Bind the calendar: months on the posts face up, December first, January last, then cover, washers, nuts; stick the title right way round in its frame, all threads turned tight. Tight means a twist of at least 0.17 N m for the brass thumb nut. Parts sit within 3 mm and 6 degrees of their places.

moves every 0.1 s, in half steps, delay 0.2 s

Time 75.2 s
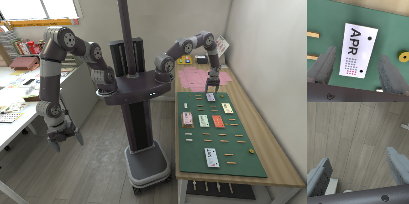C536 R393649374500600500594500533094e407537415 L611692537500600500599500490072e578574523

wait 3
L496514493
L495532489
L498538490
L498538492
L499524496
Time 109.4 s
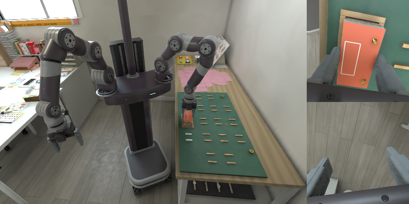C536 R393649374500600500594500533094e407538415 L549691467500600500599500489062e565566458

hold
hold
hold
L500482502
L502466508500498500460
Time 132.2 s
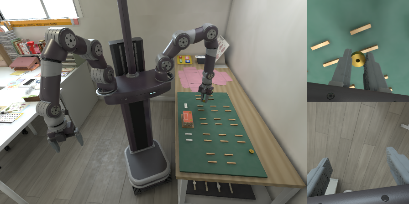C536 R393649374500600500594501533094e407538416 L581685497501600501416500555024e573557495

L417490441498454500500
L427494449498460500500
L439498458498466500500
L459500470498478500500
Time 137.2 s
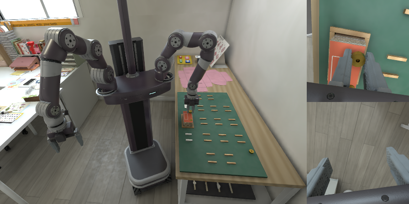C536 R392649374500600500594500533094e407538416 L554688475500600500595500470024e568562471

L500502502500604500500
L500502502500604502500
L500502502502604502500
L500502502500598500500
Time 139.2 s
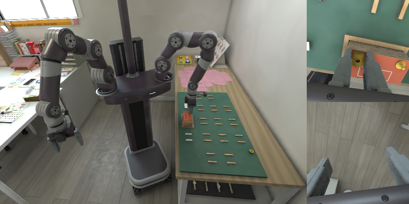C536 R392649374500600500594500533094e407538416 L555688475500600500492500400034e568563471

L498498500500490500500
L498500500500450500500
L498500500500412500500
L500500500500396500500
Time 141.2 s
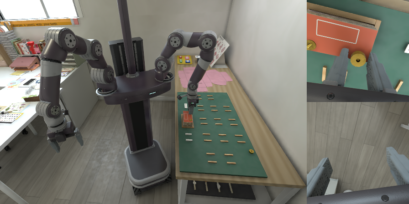C536 R392649374500600500594500533094e407538416 L554689475500600500485500599034e568563471

L500498502498390498500
L498498500498392500500
L500500500500392500500
L500500502500392500500
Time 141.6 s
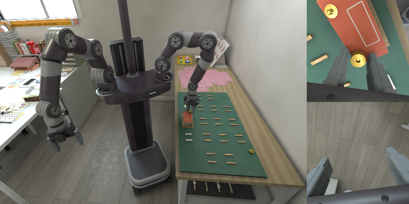C536 R393649374500600500594500533094e407538416 L554689475500600500417500556034e567563471

L498498502500392498500
L500498500500390498500
L498500500500390500500
L498500502500392500500
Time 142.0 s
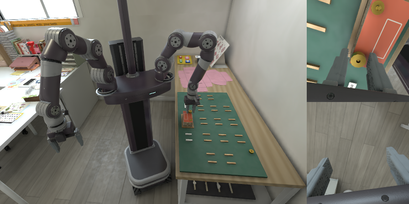C536 R393649374500600500594500533094e407538416 L554689475500600500403500476034e567563471

L500498502500400498487
L500498500500442498500
hold
hold
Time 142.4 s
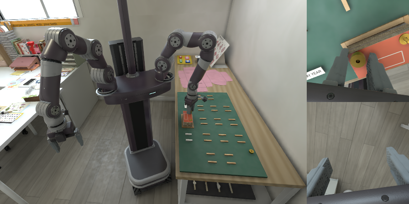C536 R393649374500600500594500533094e407538416 L555689475500600500445500417023e567563471

L500500502500512500500
L500500502500552502497
L500500502500590502500
L498500502500604500500
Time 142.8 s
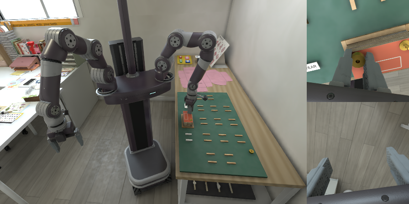C536 R393649374500600500594500533094e407538416 L554689475500600500440500420023e567563471

L498500502500608500500
L500500502500610500500
L500500502500608502500
L500500502500610502500
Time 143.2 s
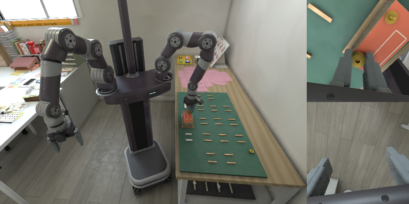C536 R392649374500600500594500533094e407538416 L554689475500600500401500486023e567563471

L500500502500610500500
L500500502500610500500
L500500502500610500500
L500500502500610500500
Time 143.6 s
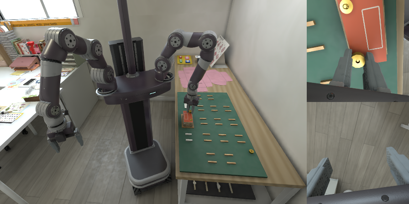C536 R392649374500600500594500533094e407538416 L554689475500600500423500564023e567563472

L500500500502608500500
L500500500502608500500
L500500500500610500500
L500500502500610500500
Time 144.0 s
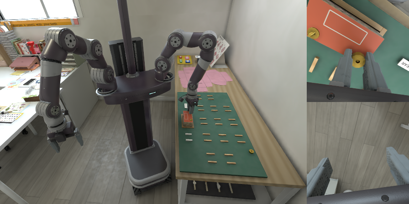C536 R392649374500600500594500533094e407538416 L554689475500600500496500600023e567563471

L500500502502610500500
L500500500502608500500
L500500500502608500500
L500500500502608500500
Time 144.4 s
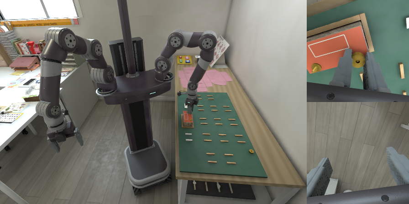C536 R392649374500600500594500533094e407538416 L554689475500600500572500570023e567563472

L500500500502608500500
L500500500500608500500
L500500500500610500500
L500500500502610500500
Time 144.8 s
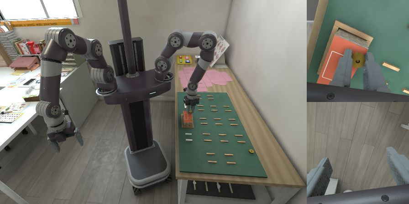C536 R393649374500600500594500533094e407538416 L554689475500600500600500495023e568563471

L500500500502610500500
L500500500500610502500
L498500500500610502500
L498500500500610500500
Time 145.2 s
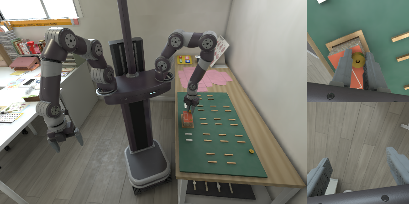C536 R393649374500600500594500533094e407538416 L555689475500600500563500422023e568563471

L498500500500598500500
L498500502500558500500
hold
hold
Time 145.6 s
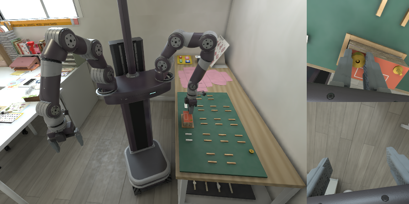C536 R393649374500600500594500533094e407538416 L555689475500600500493500400023e568563471

L498498502500500500510
hold
hold
L500500500502470500500
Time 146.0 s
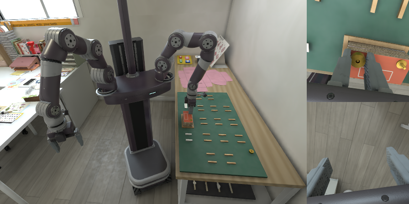C536 R393649374500600500594500533094e407538416 L554689475500600499489499401033e568563471

L500500500500426500500
L500500500500398500500
L500498502500390500500
L498498502500390500500
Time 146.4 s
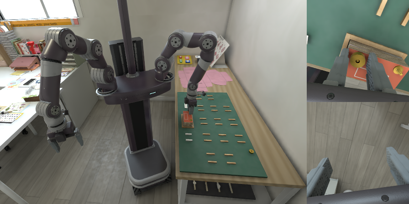C536 R393649374500600500594500533094e407538416 L554689475500600500525500403033e568563471

L498498502500392500500
L500500500500392500500
L500500500500392500500
L498498502500392498500
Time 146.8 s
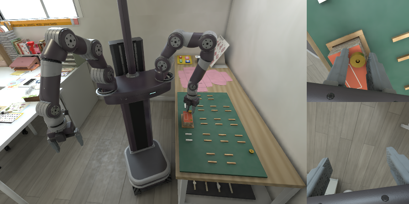C536 R393649374500600500594500533094e407538416 L554689475500600500589500455033e567563471

Re500500502 L500498502500390498500e506500501
L498500502498390500500
L498500500498392500500
L500498500500390500500
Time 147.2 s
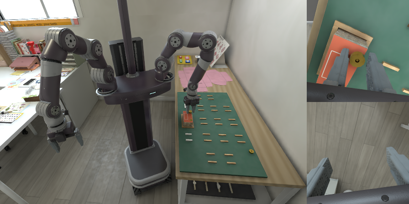C536 R392649374500600500594500533094e407539416 L554689475500600500594500535033e568563471

L500498502500390500500
L500500502500390500500
L498500500500390500500
L498498500500390498500
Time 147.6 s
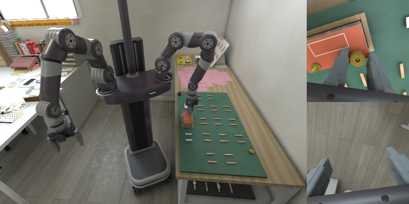C536 R393649374500600500594500533094e407539416 L555689475500600500538500593033e568563471

L500498502500392498500
L500498502498392500500
L500498502498390500500
L498500500500390500500
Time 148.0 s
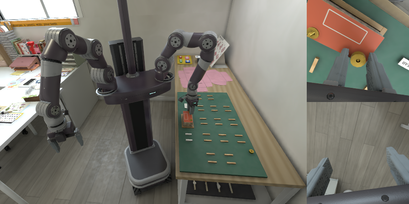C536 R393649374500600500594500533094e407539416 L554689475500600500457500590033e567563471

L498500500500390500500
L500498500500390498500
L500498502500390498500
L498500502500392500500
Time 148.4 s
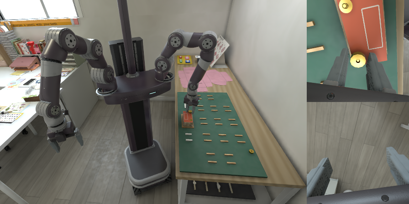C536 R393649374500600500594500533094e407539416 L554689475500600500404500528033e567563471

L498500502500390500500
Re500500502 L500498500500392500500e505502497
L500498500500392498500
L500500502500418498500
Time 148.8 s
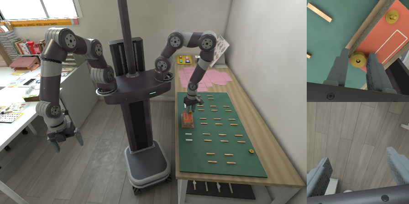C536 R393649374500600500594500533094e407539416 L554689475500600500414500448033e568563471

L498500502500464500500
hold
L500498500500500500488
hold
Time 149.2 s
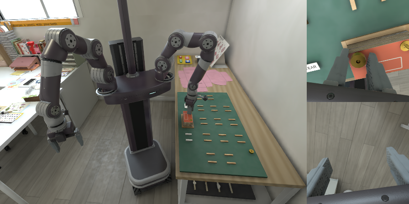C536 R393649374500600500594500533094e407539416 L554689475500600500448500415033e568563471

hold
L498498502500530500500
L498498502500574500495
L498498502500602500500
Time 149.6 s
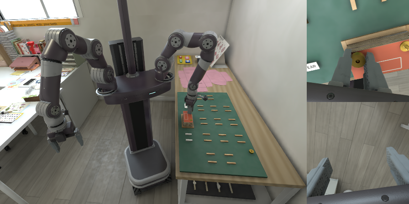C536 R393649374500600500594500533094e407539416 L555689475500600500445500416024e568563471

L500498500500608500500
L500500500500608502500
L500500502500608502500
L500500502500610500500
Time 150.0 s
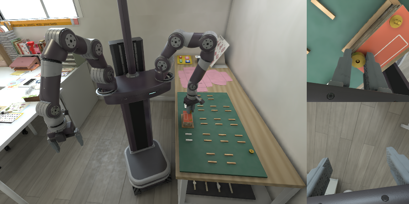C536 R393649374500600500594500533094e407539416 L554689475500600500403500476024e568563471

L500498502500608500500
L500498502500610500500
L500500500500610500500
L500500500500610500500
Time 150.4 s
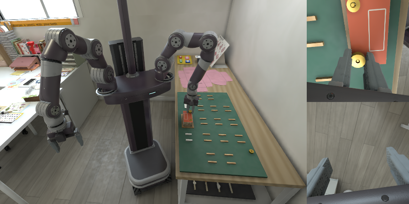C536 R393649374500600500594500533094e407539416 L554689475500600500417500556024e568563471

L500498502500608500500
L500498502502608500500
L500500500502608500500
L500500500500610500500
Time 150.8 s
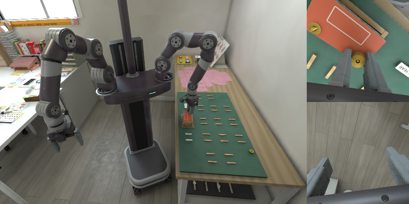C536 R393649374500600500594500533094e407539416 L554689475500600500485500599024e568563471

L500500502500608500500
L500500502502608500500
L500500500502610500500
L502500500502610500500
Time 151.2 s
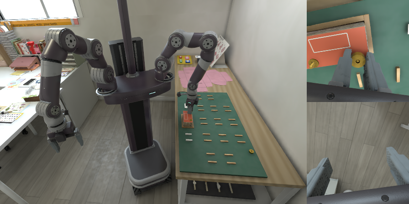C536 R392649374500600500594500533094e407539416 L554689475500600499564501577024e568563471

L500500502502608500500
L500500502500608500500
L500500500500608500500
L500498500500610500500
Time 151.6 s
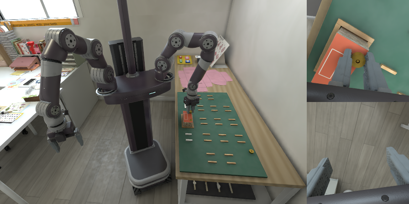C536 R392649374500600500594500533094e407539416 L554689475500600500600500505024e568563471

L500498500500610500500
L500498500500610500500
L500500500500610500500
L500500502500610500500
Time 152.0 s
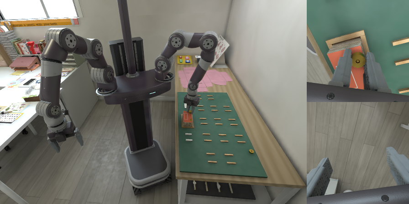C536 R393649374500600500594500533094e407539416 L554689475500600500571500429024e568563471

L500500502500608500500
L500498500500580500500
L498498500500536500500
hold
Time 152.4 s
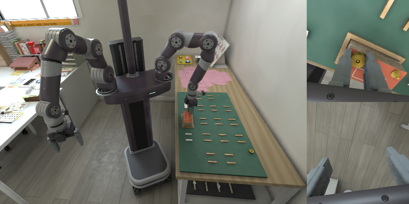C536 R393649374500600500594500533094e407539416 L554689475500600500498500400024e568563471

hold
L500498502500500500510
L500498502500500500509
hold
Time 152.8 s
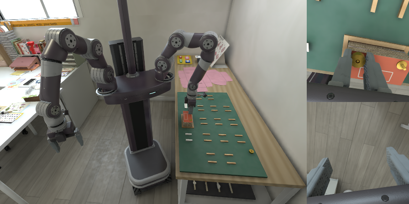C536 R393649374500600500594500533094e407539416 L554689475500600500490500401025e568563471

L500500502500470500500
L500500502500426500500
L498500500500398500500
L498498500500390498500
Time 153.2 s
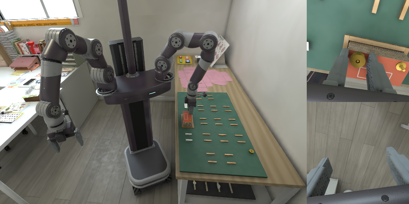C536 R393649374500600500594500533094e407539416 L555689475500600500506500400033e568563471

L498498502500392498500
L498498502500390500500
L500500500500390500500
L500500500500390500500
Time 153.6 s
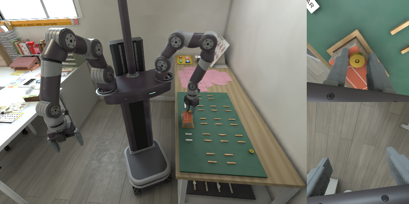C536 R393649374500600500594500533094e407539416 L554689475500600500577500437033e568563471

L498498502500390500500
L498498502500392498500
L498500502500390498500
L500500500498392500500
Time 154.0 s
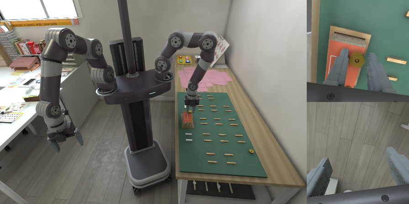C536 R393649374500600500594500533094e407539416 L554689475500600501599500515033e567563471

L500498500498392500500
L500498502500392500500
L498498502500392500500
L498500500500392498500
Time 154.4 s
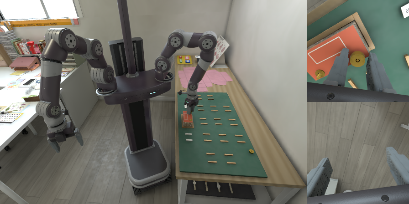C536 R393649374500600500594500533094e407539416 L554689475500600500555500583033e567563471

Re500500502 L500500500500392498500e506502499
L500498502498392500500
L500498502498390500500
L498500502500390500500
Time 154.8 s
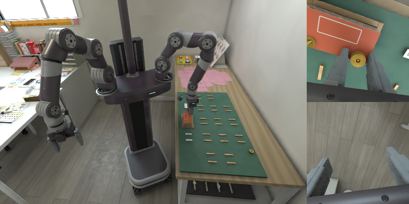C536 R392649374500600500594500533094e407539416 L554689475500600500477500597033e568563471

L498500500500390500500
L500498500500390498500
L500498502500392498500
L498498502500390500500
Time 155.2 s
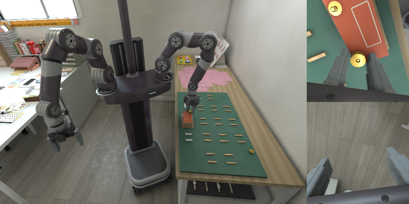C536 R393649374500600500594500533094e407539416 L554689475500600500412500548033e568563471

L500498500500392500500
L500500500500392498500
L500500502500392498500
Re500500502 L498498502500392500500e506500501
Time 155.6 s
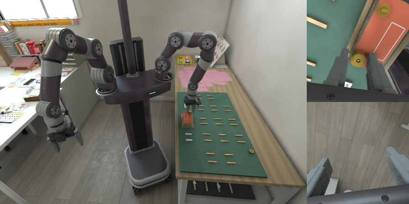C536 R393649374500600500594500533094e407539416 L555689475500600500406500467033e567563471

L498498500500420500500
L500500500500464500500
L498500502500492500500
L498498502500500500484
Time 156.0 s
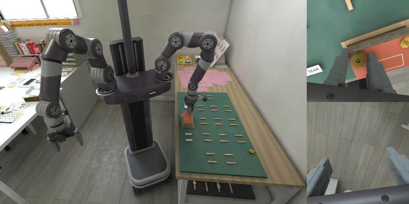C536 R393649374500600500594500533094e407539416 L555689475500600500446500416033e568563471

hold
hold
hold
L500498500500500500493
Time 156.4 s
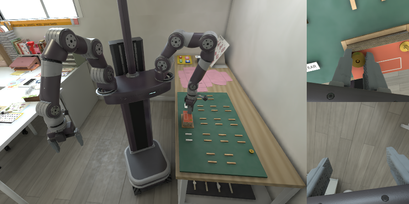C536 R393649374500600500594500533094e407539416 L554689475500600500447500415023e568563471

L500500500500528500500
L500500502498572500500
L500500502498600500500
L500500502500606500500
L500500502500608500500
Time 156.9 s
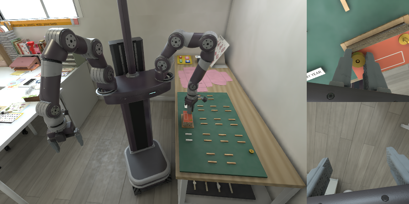C536 R392649374500600500594500533094e407539416 L554689475500600500421500439023e568563471

L500500502500608500500
L500500502500608500500
L500500502500610500500
L500500502500610500500
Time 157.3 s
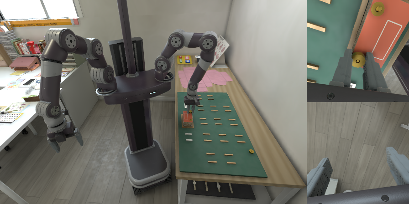C536 R392649374500600500594500533094e407539416 L554689475500600500401500516023e568563471

L500500502500608500500
L500500502500610500500
L500500502502608500500
L500500502502610500500
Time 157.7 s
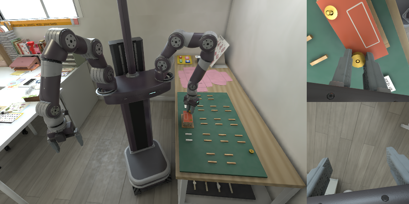C536 R392649374500600500594500533094e407539416 L554689475500600499445500584023e568563471

L500500500502610500500
L500500500502610500500
L500500500502610500500
L500500500502610500504
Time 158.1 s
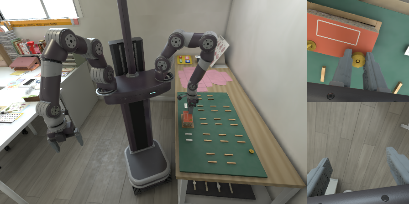C536 R393649374500600500594500533094e407539416 L554689475500600500525500597023e568563471

L502500500502608500500
L502500500500590500500
L500500500500562500500
L500500500500542500500
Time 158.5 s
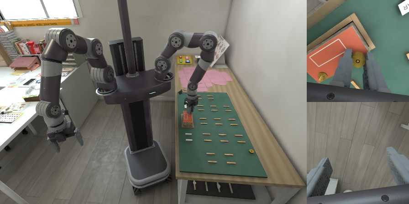C536 R392649374500600500594500533094e407539416 L554689475500600500587500550023e568563471

L500500500500538500500
L500500500500538500500
L500500500500536500500
L500500500500532500500
